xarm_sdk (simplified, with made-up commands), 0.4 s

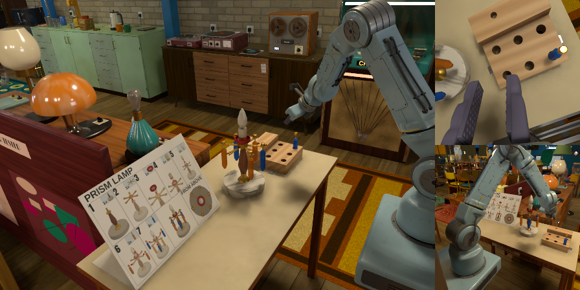R 560 -267 234, 60 -14 -78, -23 -97 -1, 27. Camera 114 850 760, 52 -71 -47, -82 -56 -6
arm.set_servo_cartesian([560.2, -267.2, 233.8, -179.6, -38.3, -13.6])
arm.set_gripper_position(323)

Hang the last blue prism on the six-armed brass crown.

arm.set_servo_cartesian([555.2, -344.4, 192.4, -180.3, -39.8, -29.5])
